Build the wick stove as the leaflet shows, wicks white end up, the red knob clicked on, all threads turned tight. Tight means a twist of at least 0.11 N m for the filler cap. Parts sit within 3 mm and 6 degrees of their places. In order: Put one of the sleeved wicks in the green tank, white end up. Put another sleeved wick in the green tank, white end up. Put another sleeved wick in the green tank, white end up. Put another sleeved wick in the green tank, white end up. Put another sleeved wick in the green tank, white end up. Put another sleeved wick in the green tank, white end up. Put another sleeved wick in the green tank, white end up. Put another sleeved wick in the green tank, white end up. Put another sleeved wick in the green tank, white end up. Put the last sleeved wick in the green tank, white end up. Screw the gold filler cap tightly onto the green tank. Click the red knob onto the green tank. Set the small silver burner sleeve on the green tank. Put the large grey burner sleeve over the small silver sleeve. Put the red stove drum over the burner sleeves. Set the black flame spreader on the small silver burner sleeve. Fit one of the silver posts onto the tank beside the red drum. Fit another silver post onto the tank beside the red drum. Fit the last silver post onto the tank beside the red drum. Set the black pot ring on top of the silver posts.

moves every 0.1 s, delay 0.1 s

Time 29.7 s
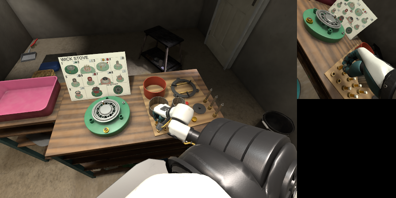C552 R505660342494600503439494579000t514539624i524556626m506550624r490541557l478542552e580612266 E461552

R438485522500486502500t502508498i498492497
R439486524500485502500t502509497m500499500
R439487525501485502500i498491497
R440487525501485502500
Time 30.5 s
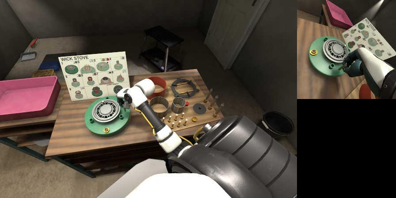C552 R459651359489599500414491551000t514540624i524556626m506550624r490543556l478542551e524629283 E461552

R437490517502484499500
R438494514502484497500
R441499511502484496500
R452507506502487496500
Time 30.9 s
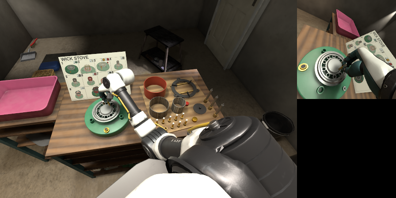C552 R435648367491600500405492531000t514540624i524556626m506550624r490543556l478542551e500620294 E461552

R468513502502492497500
R485513500501496499500
R495508498501499500500
R500501499t502505499i498492497m500501501
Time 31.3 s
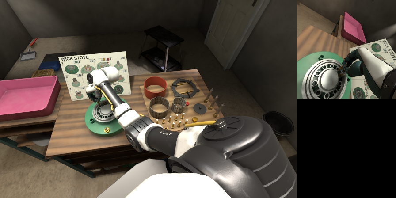C552 R421652368496600500402496518000t514540624i524556626m506550624r490543556l478542551e489611299 E461552

hold
hold
Ri499492497
hold
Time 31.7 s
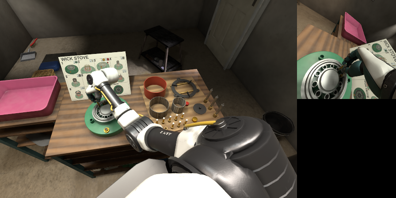C552 R421653368495600501402495518000t514539624i523556626m506550625r490543556l478542551e488612299 E461552

hold
hold
hold
R501498498
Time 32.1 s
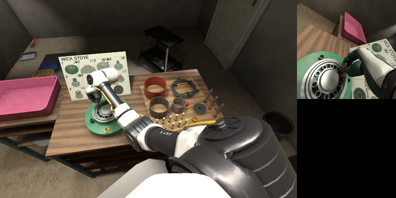C552 R421653368495600501402495518000t514539624i524555625m506550625r490543556l478542551e489612299 E461552

hold
R501498498
hold
R500498498
hold
R500499498501500501500
R502500498503500503500
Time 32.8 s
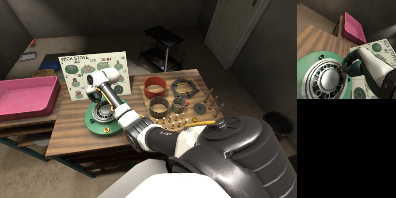C552 R421653368495600501402495518000t514539624i524555625m506550625r490543556l478542551e489612299 E461552

R503501497504500504500
R502503497
R500503498t503507498
R499505499
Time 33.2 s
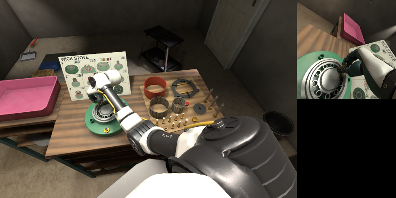C552 R422654368491600505402491518000t514539624i524555625m506550625r490543556l478542551e491614297 E461552

R500505499
R500504499
R500504499
R500504499
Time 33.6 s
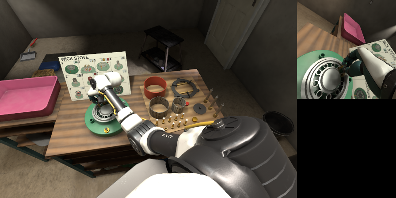C552 R422656368491600504402491518000t514539624i524555625m506550625r490543556l478542551e491614297 E461552

R500504498
R500504498
R500505498
R500505499
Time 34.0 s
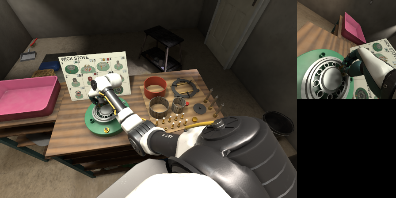C552 R422658368491600505402491518000t514539624i524555625m506550625r490543556l478542551e491615296 E461552

R500504499
R500504499
R500505498
R500505498
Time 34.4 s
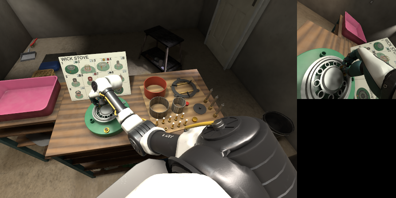C552 R422660368491600505402491518000t514539624i524555625m506550625r490543556l478542551e491615297 E461552

R500505498
R500505498t503507497i498492497m500499499
R500504498t503508497i497491497
Rt503509497m500498499
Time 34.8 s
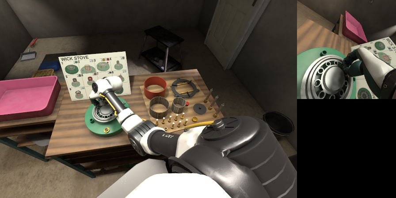C552 R422663368491600505402491518000t514540624i524555625m506551625r490543556l478542551e492615297 E461552

R500498499
R500498499i498492497
hold
hold
